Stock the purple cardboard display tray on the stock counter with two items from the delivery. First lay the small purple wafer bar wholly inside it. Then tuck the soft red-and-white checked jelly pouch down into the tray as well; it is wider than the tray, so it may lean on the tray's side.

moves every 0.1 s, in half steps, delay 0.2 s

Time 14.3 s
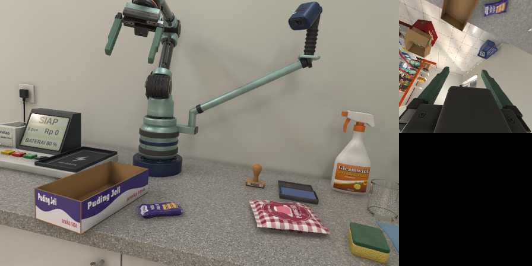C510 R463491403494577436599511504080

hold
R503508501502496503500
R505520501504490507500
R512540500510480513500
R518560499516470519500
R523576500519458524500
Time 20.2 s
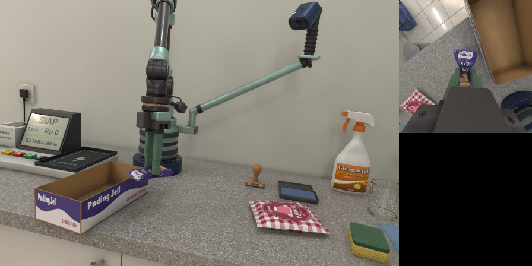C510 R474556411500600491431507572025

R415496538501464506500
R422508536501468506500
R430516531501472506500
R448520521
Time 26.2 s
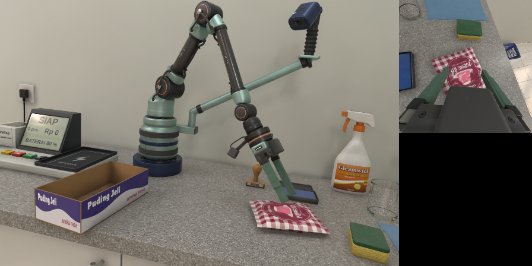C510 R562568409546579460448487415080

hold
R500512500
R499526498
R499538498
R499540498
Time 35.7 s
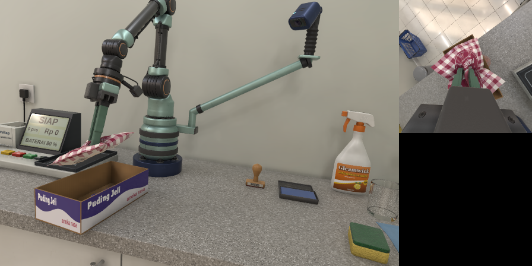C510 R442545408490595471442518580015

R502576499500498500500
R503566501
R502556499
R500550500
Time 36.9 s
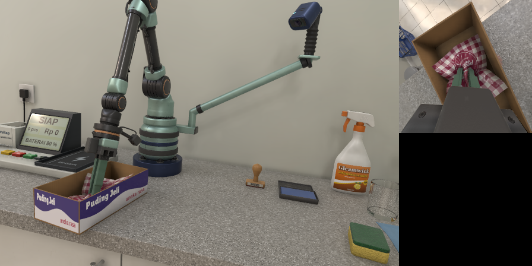C510 R443577407490595471442518579030

hold
hold
hold
hold
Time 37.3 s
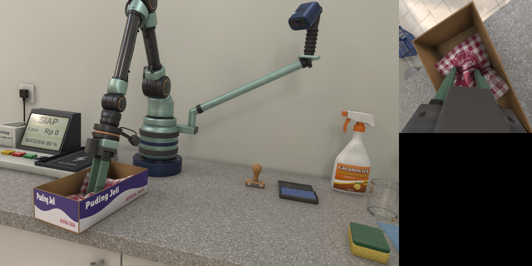C510 R443577407490595471442518579044

hold
hold
hold
hold
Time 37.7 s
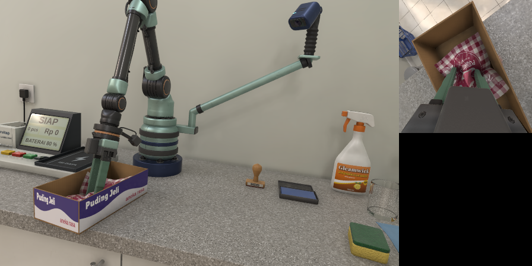C510 R443577407490595471442518579044

R498488501
R498474501
R499452503
R500432500500500500535
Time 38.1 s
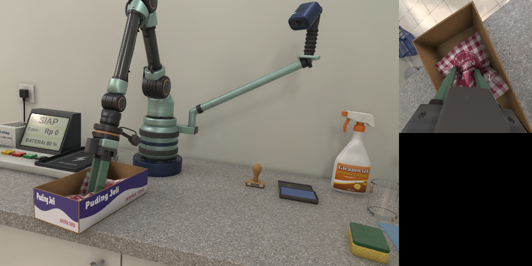C510 R443575407490595471442518579045

R500414500
R501408502
R503406510
R507408519
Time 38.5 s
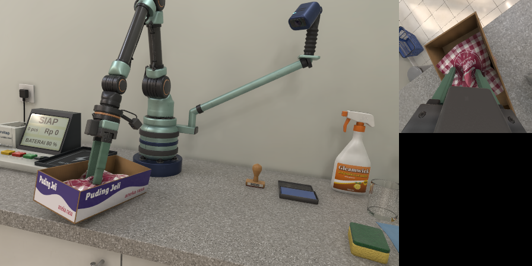C510 R443563408490595471442518579063

R509416527
R510428529
R507448524
R505466516
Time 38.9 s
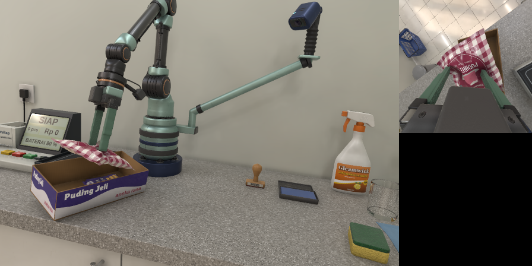C510 R444542412490595471442518579076

R502484508
hold
hold
hold
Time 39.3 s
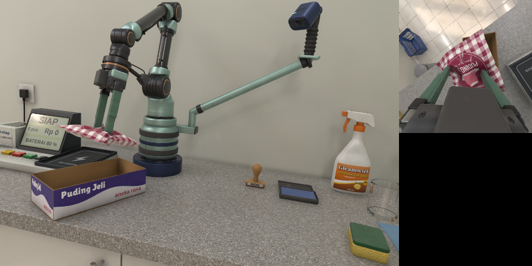C510 R445536415490595471442518579076

hold
hold
hold
hold
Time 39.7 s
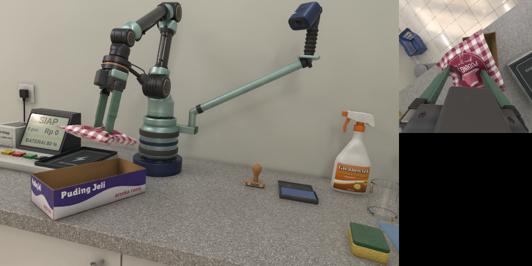C510 R445536415490595471442518579076

hold
hold
hold
hold
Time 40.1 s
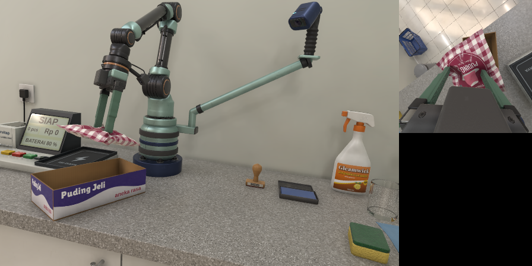C510 R445536415490595471442518579076

hold
hold
hold
hold
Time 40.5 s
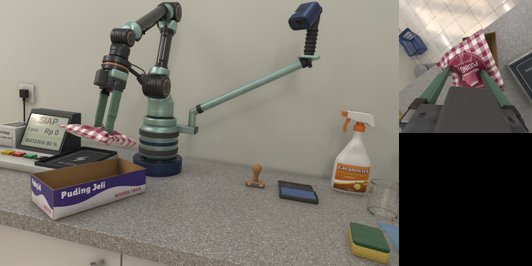C510 R445536415490595471442518579076

hold
hold
hold
hold
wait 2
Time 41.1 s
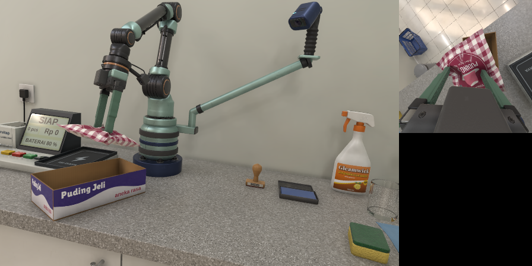C510 R445536415490595471442518579076

hold
hold
hold
hold
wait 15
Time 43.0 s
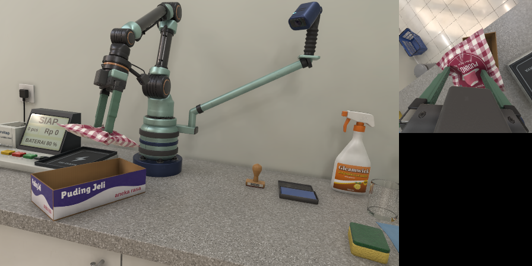C510 R445536415490595471442518579076

hold
hold
hold
hold
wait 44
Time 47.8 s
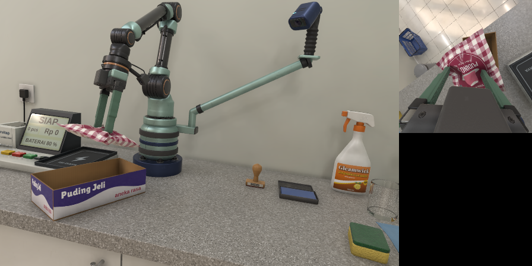C510 R445536415490595471442518579076

hold
hold
hold
hold
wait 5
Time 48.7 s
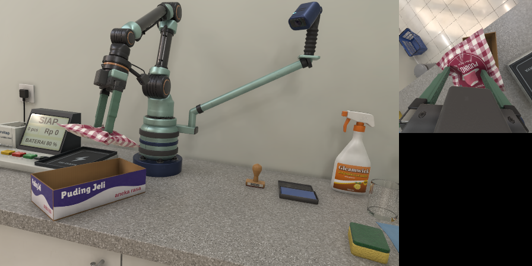C510 R445536415490595471442518579077

hold
hold
hold
hold
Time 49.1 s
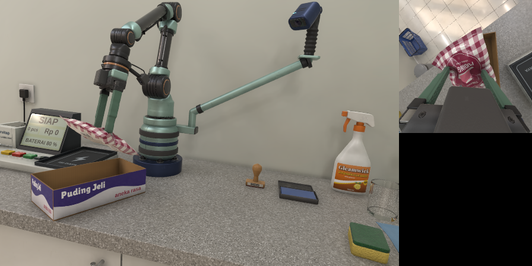C510 R445536415490595471442518579078

hold
hold
hold
hold
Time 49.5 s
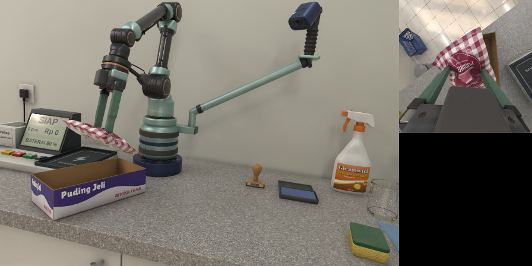C510 R445536415490595471442518579078

hold
hold
hold
hold
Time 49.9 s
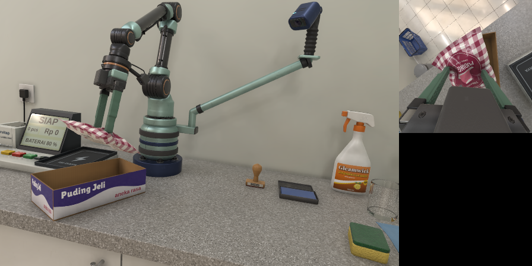C510 R445536415490595471442518579078

hold
hold
hold
hold
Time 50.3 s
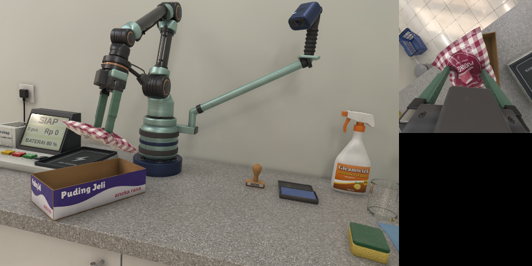C510 R445536415490595471442518579078

hold
hold
hold
hold
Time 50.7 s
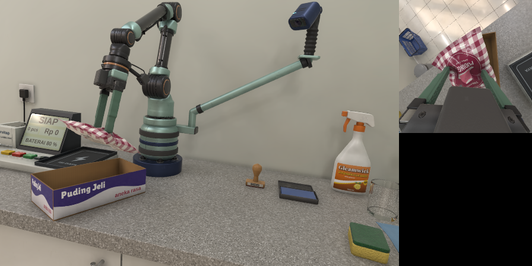C510 R445536415490595471442518579078

hold
hold
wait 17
R494500501500504500460
R488502503501508497490
